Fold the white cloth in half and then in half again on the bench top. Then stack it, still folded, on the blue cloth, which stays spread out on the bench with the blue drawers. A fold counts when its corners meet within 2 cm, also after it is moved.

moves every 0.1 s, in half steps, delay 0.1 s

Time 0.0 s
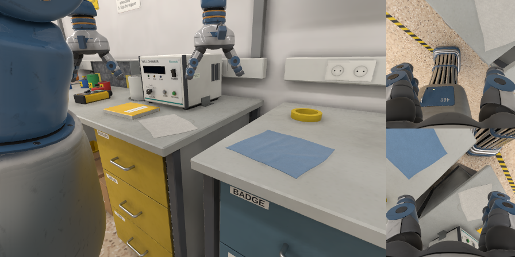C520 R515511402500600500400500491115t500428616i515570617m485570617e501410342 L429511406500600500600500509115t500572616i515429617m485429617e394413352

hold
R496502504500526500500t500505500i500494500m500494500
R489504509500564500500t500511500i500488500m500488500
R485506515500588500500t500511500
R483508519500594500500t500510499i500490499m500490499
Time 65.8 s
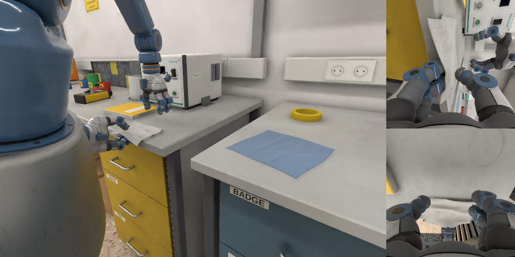C520 R464543435500600499577500436066t500455616i515543617m485543617e452436380 L441557408562525574516403519011t500517616i515484618m485484618e343501371

Lt500494500i500508502m500508502
Lt500494500i500508500m500508500
Lt500495500
Lt500494500i500506498m500506498
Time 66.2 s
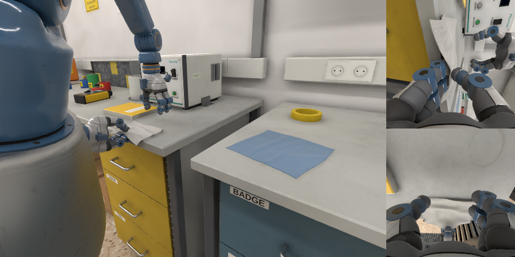C520 R464543435500600499577500436066t500455616i515543617m485543617e452436380 L441557408562525574516403519000t500511616i515491620m485491620e343501371

Lt500494500
Lt500494500
hold
Lt500498498
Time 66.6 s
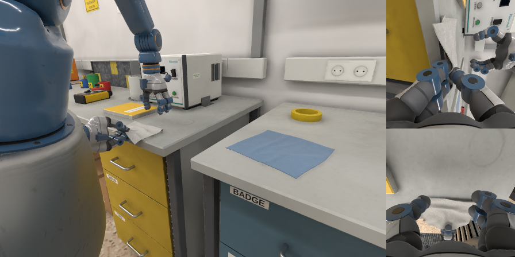C520 R464543435500600499577500436066t500455616i515543617m485543617e452436380 L441557408562525574516403519000t500507618i516491620m484491620e343501371

Li499500500m501501500
L502492502494500506500t500494496i499502499e507474512
L504482504487500511500t500491495i499503498m501503498e515448523
L508478506481500517500t500489495i500505498m501505498e520430527
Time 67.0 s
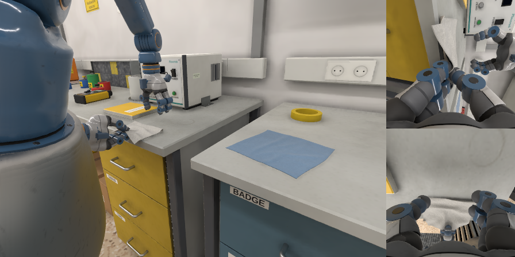C520 R464543435500600499577500436066t500455616i515543617m485543617e452436380 L441555409561530573519405523000t500507617i516492620m484492620e344496373

L512478509477500521500
L513474513475500523500
L513474513477500521500
L508484508485500511500i499506497
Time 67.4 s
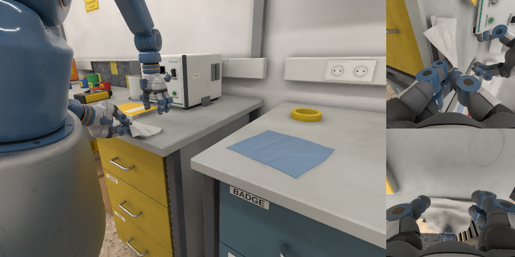C520 R464543435500600499577500436066t500455616i515543617m485543617e452436380 L444550411555552566534414539000t500505616i516490620m483491620e351477379

hold
L498498500
hold
hold
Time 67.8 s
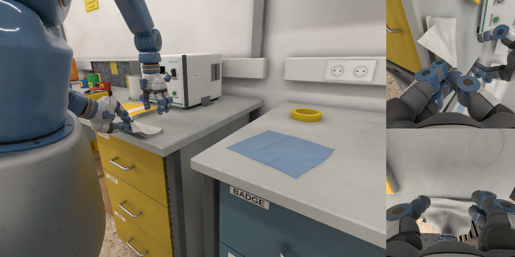C520 R464543435500600499577500436066t500455616i515543617m485543617e452436380 L444550412554554564534416541000t500504616i516490620m483491620e352475379

hold
L506494504489500511500
L509486511479500521500
L513482513475500523500
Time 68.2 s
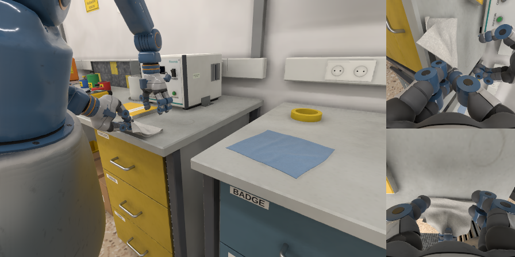C520 R464543435500600499577500436066t500455616i515543617m485543617e452436380 L445548413550563560541422548000t500504616i516490620m483491620e357467380

L511482513475500521500
L509484511475500521500
L508486508477500521500
L508488504485500513500
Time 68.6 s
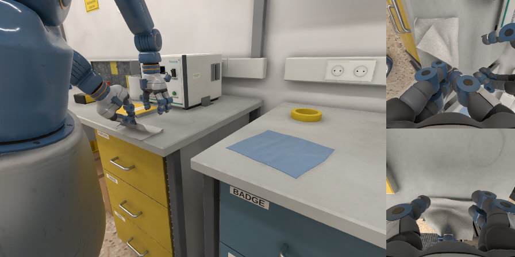C520 R464543435500600499577500436066t500455616i515543617m485543617e452436380 L447545415539579547552439560000t500504616i516490620m483491620e372448378

L504494502
hold
hold
hold
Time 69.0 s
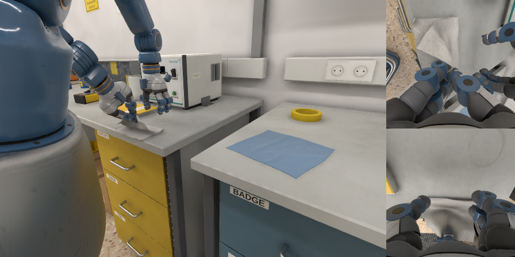C520 R464543435500600499577500436066t500455616i515543617m485543617e452436380 L448544416538581545553442562000t500504616i516490620m483491620e374446377

hold
hold
L500498498
hold
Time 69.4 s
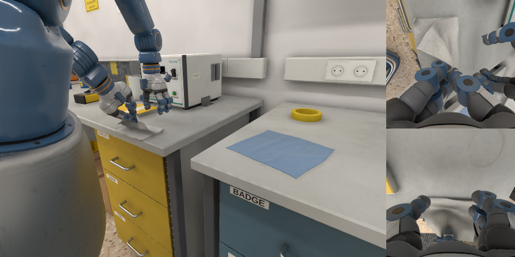C520 R464543435500600499577500436066t500455616i515543617m485543617e452436380 L448544416538581545553442562000t500504616i516490620m483491620e374446377

hold
L500500498
hold
R504500504 L500498502
R513500515 L504492506498498500500
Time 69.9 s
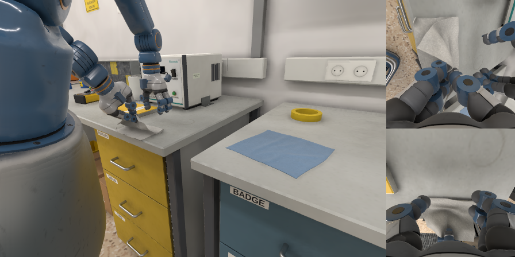C520 R464543435500600499577500436066t500455616i515543617m485543617e453436381 L448544416538581545553442562000t500504616i516490620m483491620e374446377

R521500523 L505486510496498504500
R524498527 L509482513492500508500
R523498525 L513480515489500509500
R519498521 L515478519489500509500
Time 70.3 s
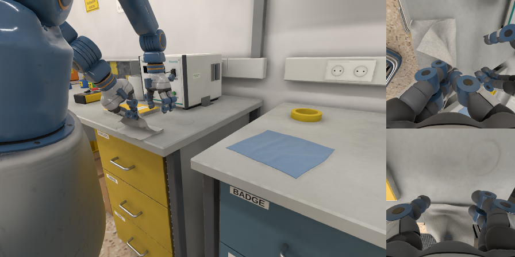C520 R469543441500600499577500436066t500455616i515543617m485543617e455440383 L449541418534584541554446565000t500504616i516490620m483491620e383439374

R515500517 L517482521492500508500
R511500513 L515490521494500506500e516508501
L509504515494500504500e510514505
L506514506498500500500e512514505
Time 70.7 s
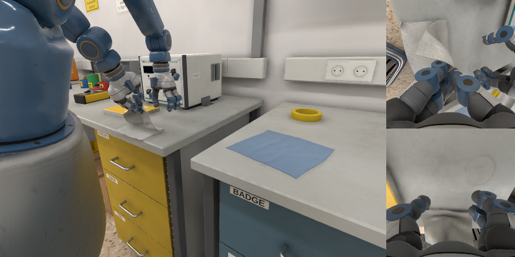C520 R472543444500600499577500436066t500455616i515543617m485543617e457443384 L453539423530588536557453568000t500504616i516490620m483491620e388439373

R500498500 L504516500
hold
hold
hold
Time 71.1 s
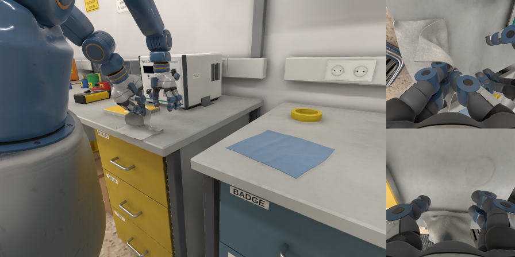C520 R472543444500600499577500436066t500455616i515543617m485543617e457443384 L453541423530588536557453568000t500504616i516490620m483491620e389440373

hold
hold
hold
hold
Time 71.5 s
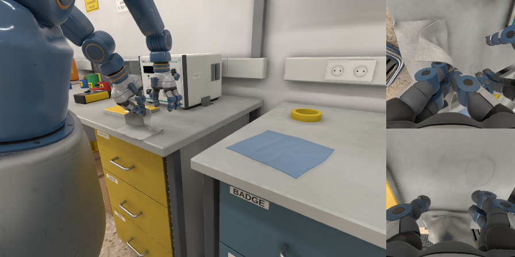C520 R472543444500600499577500436066t500455616i515543617m485543617e457443384 L453541423530588536557453568000t500504616i516490620m483491620e389440373

hold
R520498499 L502492502
R540498502 L504486506
R556500503 L507480512498500504500
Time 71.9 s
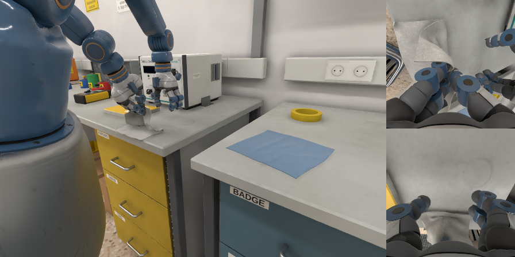C520 R476543445500600500577500436066t500455616i515543617m485543617e459443384 L454540424530588536556453568000t500504616i516490620m483491620e389440373

R564500504 L513478515494500508500
R568498506 L517480519489500511500
R566500506 L521484523485500511500
R554500503 L522490527483500513500
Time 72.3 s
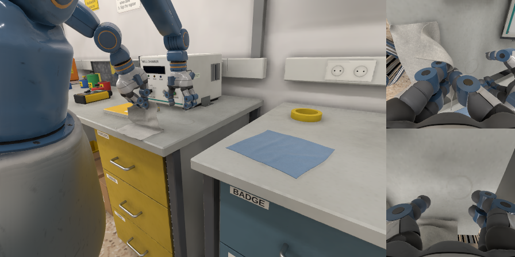C520 R490543446500600499577500436066t500455616i515543617m485543617e468446385 L457536428524593529560463571000t500504616i516490620m483491620e388446376

R538500502 L524494527483500513500
R524498501 L526500528485500513500
R514500499 L524506527487500513500
R506500500 L521512523489500509500
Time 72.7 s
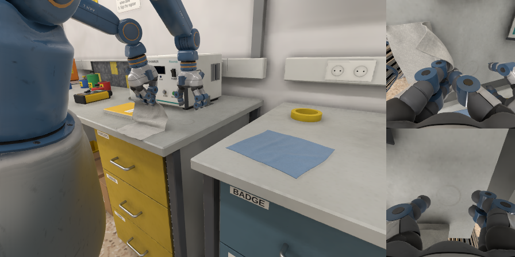C520 R496543446500600499577500436066t500455616i515543617m485543617e472448385 L463536435514598517563478575000t500504616i516490620m483491620e400460376

L515514519494500506500
L507508512498500504500
hold
R500498498
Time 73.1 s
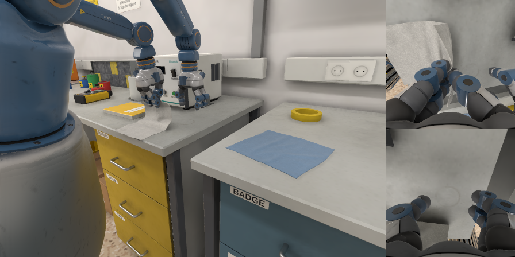C520 R496543446500600499577500436066t500455616i515543617m485543617e472449385 L465538437511598514564483575000t500504616i516490620m483491620e407468374

R500498498
hold
hold
hold
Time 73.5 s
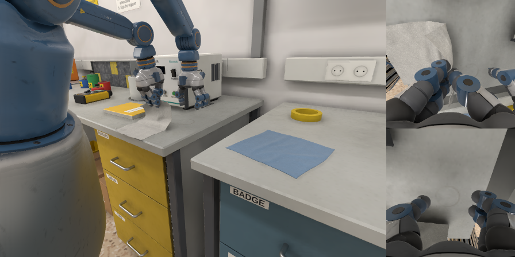C520 R496543446500600499577500436066t500455616i515543617m485543617e472448385 L465538437511598514563482575000t500504616i516490620m483491620e407468374

hold
hold
L500498500
hold
hold
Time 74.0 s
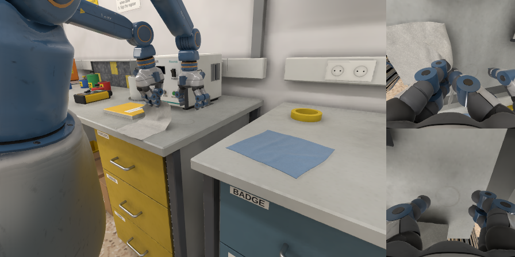C520 R496543446500600499577500436066t500455616i515543617m485543617e472448385 L465538438511598514563482575000t500504616i516490620m483491620e407468374

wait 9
Le494514506
hold
L498500500e488516505
L496504496506500494500e455498515
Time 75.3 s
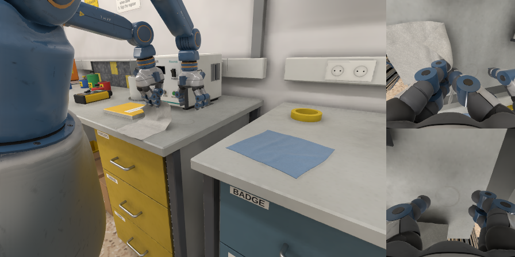C520 R496543446500600499577500436066t500455616i515543617m485543617e472448385 L465538438511598514563482575000t500504616i516490620m483491620e406470375

L491512487515498487500
L481512479523500481500
L472514468525500477500
L466514460527500476500
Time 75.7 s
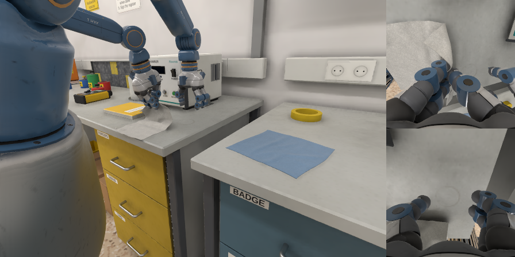C520 R496543446500600499577500436066t500455616i515543617m485543617e472448385 L462540435521594527560466572000t500504616i516490620m483491620e387462380

L465516454527500476500e426454500
L465518452525502477500e434478500
L468520456523502477500
L480512467519500479500
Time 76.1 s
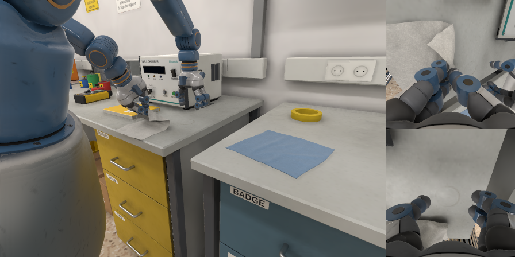C520 R496543446500600499577500436066t500455616i515543617m485543617e472448385 L454544425536582545553443562000t500504616i516490620m483491620e372456380

L493504484511500489500
hold
hold
hold
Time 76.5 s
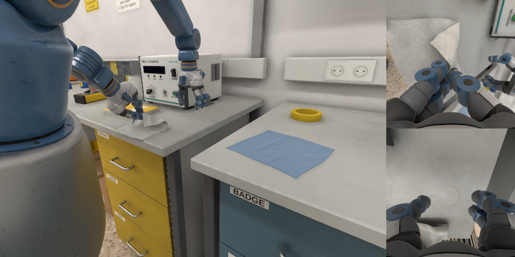C520 R496543446500600499577500436066t500455616i515543617m485543617e472448385 L452545422542576550548435558000t500504616i516490620m483491620e367460380

hold
hold
hold
hold
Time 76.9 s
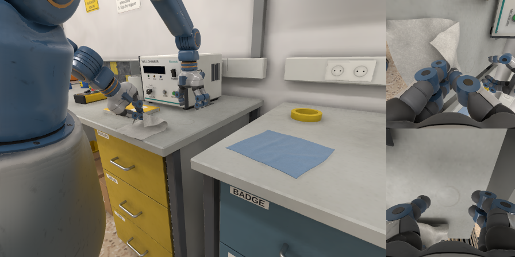C520 R496543446500600499577500436066t500455616i515543617m485543617e472448385 L452545422542576550548435558000t500504616i516490620m483491620e367460380

hold
hold
hold
hold
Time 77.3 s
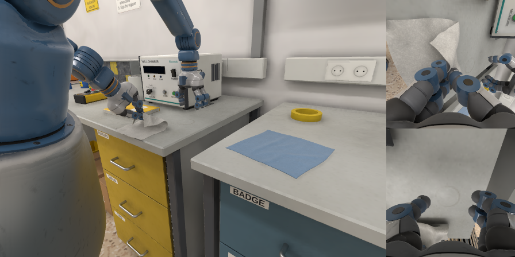C520 R496543446500600499577500436066t500455616i515543617m485543617e472448385 L452545422542576550548435558000t500504616i516490620m483491620e367460380

L496510494506500494500
L491520487513500489500
L487522483515500489500
L487518483513500491500
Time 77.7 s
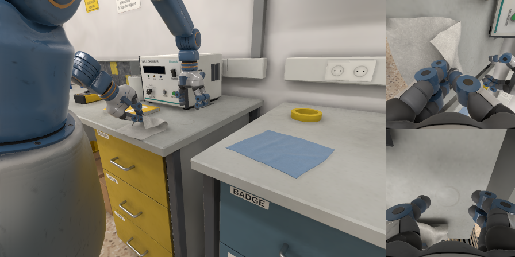C520 R496543446500600499577500436066t500455616i515543617m485543617e472448385 L451548421546571554545429554000t500504616i516490620m483491620e361468381

L487516481
L487514481502500498500
L491508487
hold
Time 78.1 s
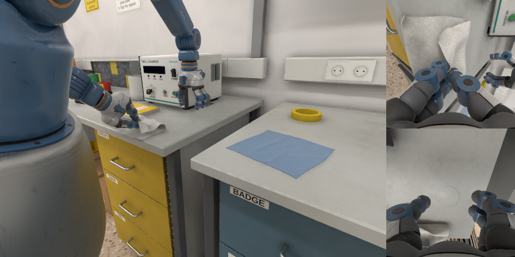C520 R496543446500600499577500436066t500455616i515543617m485543617e472448385 L448551417548567557543426551000t500504616i516490620m483491620e356474380

hold
hold
hold
hold
L500498500507494510500
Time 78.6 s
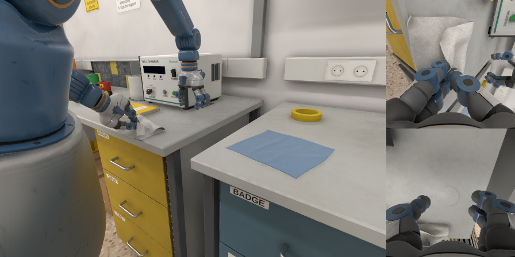C520 R496543446500600499577500436066t500455616i515543617m485543617e472448385 L448551417548567557543426551000t500504616i516490620m483491620e356474380

L502496500517488521500
L504496496520486527500
L500496496518484527500
L498496496518484527500
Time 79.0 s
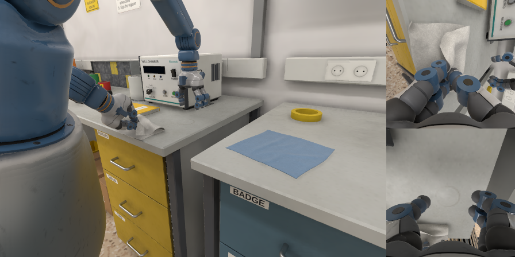C520 R496543446500600499577500436066t500455616i515543617m485543617e472448385 L448550417532566568550427547000t500504616i516490620m483491620e368471382

L498496498517486525500
L500498498509490517500
L502498498504496506500
hold
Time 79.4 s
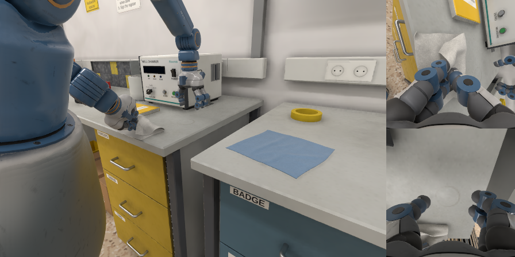C520 R497543446500600499577500436066t500455616i515543617m485543617e472448385 L448550416516563576557431545000t500504616i516490620m483491620e376471382

hold
hold
hold
hold
L498498500498498500500
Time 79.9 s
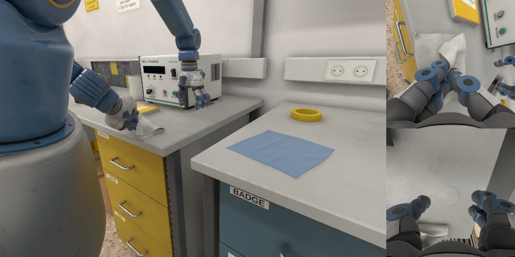C520 R496543446500600499577500436066t500455616i515543617m485543617e472448385 L448550416517563576557431544000t500504616i516490620m483491620e376471382

L498494498486496497500
L500488496472492494500
L500484494466492494500
L500484494464494494500
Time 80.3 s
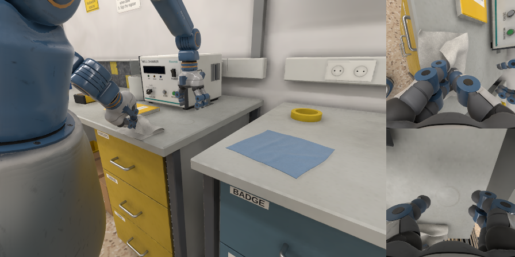C520 R496543446500600499577500436066t500455616i515543617m485543617e472448385 L448548416515574565552438558000t500504616i516490620m483491620e374467382

L500486494464494494500
L498488496468496494500
L498492498480498495500
L500498498
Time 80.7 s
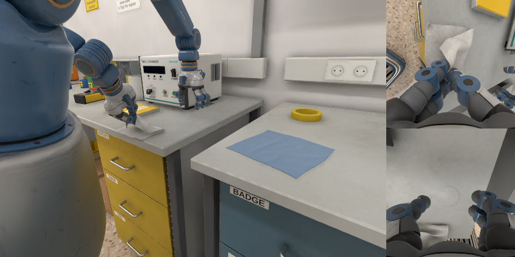C520 R496543446500600499577500436066t500455616i515543617m485543617e472448385 L448546415517586548548450572000t500504616i516490620m483491620e370464381

hold
hold
hold
R495498476511510511500t500502500i500498500m500498500 L500498500500504494500
R493496450521520521500t500507500i500493500m500493500 L500498500503510488500
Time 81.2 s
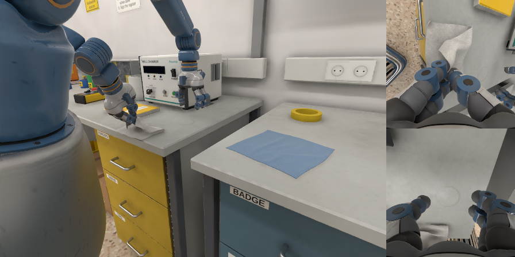C520 R496543446499600501576501435066t500455616i515543617m485543617e473445384 L448546415518586548548450572000t500504616i516490620m483491620e369464381

R488492425525524525500t500512500i500488500m500488500 L498498498505512486500
R485494411527524524500t500512500i500488500m500488500 L498498498503512486500
R482496401527524524500t500512500i500488500m500488500 L500500502503512484500
R480496399527524522500t500507500i500494500m500494500 L500500502503510484500
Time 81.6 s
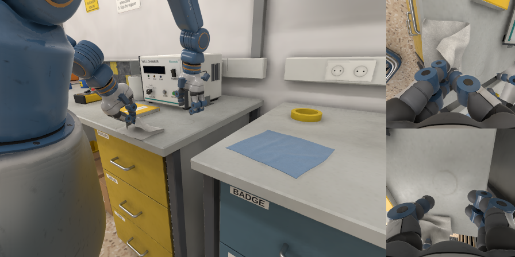C520 R493542429483596522561528426046t500465616i515533617m485534617e489428370 L448546415531582548548443567000t500504616i516490620m483491620e361466381

R481496417521518515500t500503499i500498500m500498500 L500500500503508488500
R481500439513512511500t500502500i500498500m500499500 L500498498502506492500
R477504453511510511500t500504500i500495500m500495500 L500500500502506494500
R476504457512508509500 L500500502500506494500
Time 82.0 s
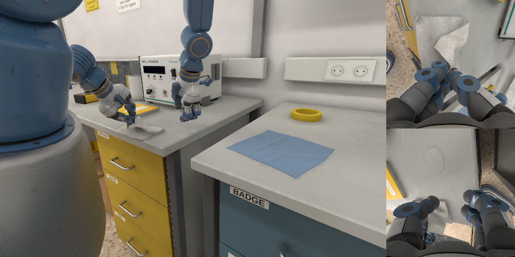C520 R489542413477590538548544424037t500470616i515529617m485530617e512427353 L448546415540579547547438563000t500504616i516490620m483491620e357468380

R473504454514510509500e605562418 L500500500500506492500
R459506452519514511500t500503499i500498499m500498499e603588416 L500498500502506492500
R449508455523516511500t500501500i500499500m500499500e593610419 L498500500502506492500
R440510460525518511500m500499500e580640424 L498500500500504492500
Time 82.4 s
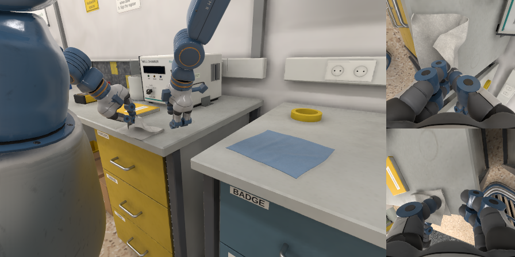C520 R481544402475583550538556426029t500474616i515525617m485525617e533444336 L448546416546576546546435560000t500504616i516490620m483491620e353470379

R434516466529520512500e566670432 L500500500
R437514472529520512500e535666454
R447510481520514509500e511624477
R463508488510508505500e502572494
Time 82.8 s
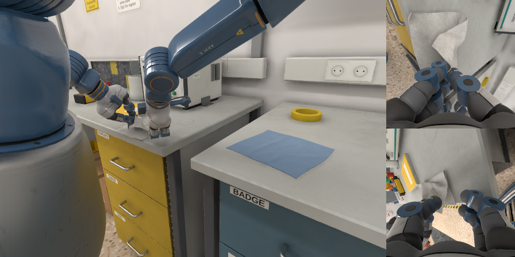C520 R468546396476569568522572435028t500474616i515525617m485525617e542476326 L448546416549574545545434560000t500504616i516490620m483491620e352471379

Re498532500 L498500502
R496502498
hold
hold
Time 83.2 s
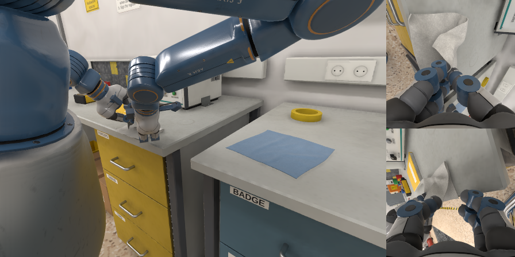C520 R465547395477567571520574436028t500474616i515525617m485525617e542481326 L447546416549574545545434560000t500504616i516490620m483491620e352471379

hold
hold
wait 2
R492504502504510508500
R484506505505522518500
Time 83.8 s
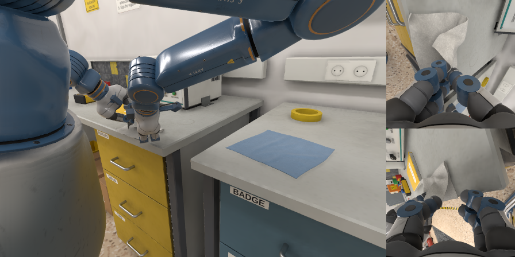C520 R465547395478567571519575436028t500474616i515525617m485525617e541484325 L447546416549574545545434560000t500504616i516490620m483491620e352471379

R481506509505526522500
R483506513505524522500
R483506515505524524500
R483506515505526524500
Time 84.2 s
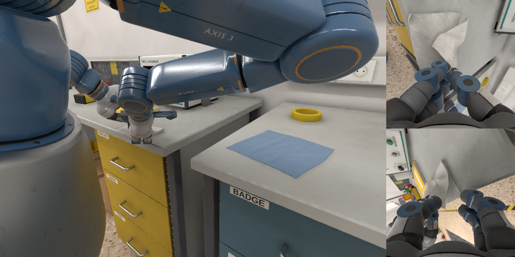C520 R461549397480561577494578437028t500474616i515525617m485525617e538500321 L447546416549574545545434560000t500504616i516490620m483491620e352471379

R485504517505526522500
R485502517505524522500
R487502517505522520500
R489502517505520516500
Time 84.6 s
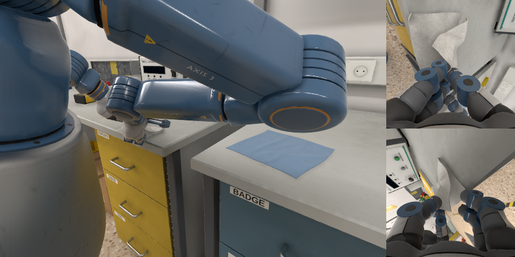C520 R457550401485555582469576443028t500474616i515525617m485525617e532515319 L447546416549574545545434560000t500504616i516490620m483491620e352471379

R491500516503512510500
R493498512
R498498506
hold
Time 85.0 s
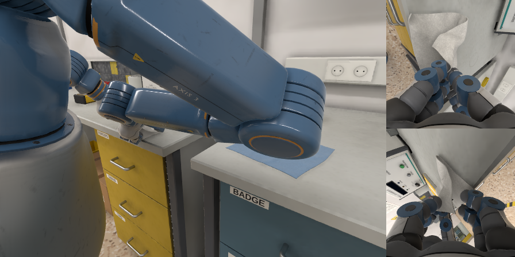C520 R456550404488553584460575447028t500474616i515525617m485525617e529519320 L447546416549574545545434560000t500504616i516490620m483491620e352471379

hold
Rt500505500i500495500m500495500
R500500500
Rt500505500i500495500
Rt500506500i500495500m500495500
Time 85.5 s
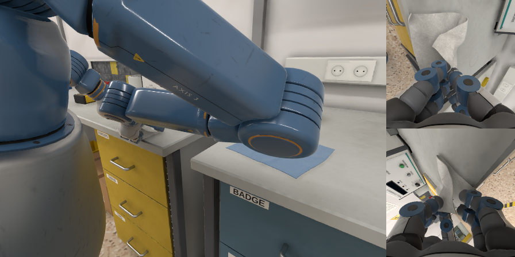C520 R456550404488553584460575447021t500478616i515521618m485521617e529519320 L447546416549574545545434560000t500504616i516490620m483491620e352471379

Rt500505500i500495500m500495500
Rt500506500i500495500m500495500
Rt500506500i500494500m500495500
Rt500506500i500493502m500494501
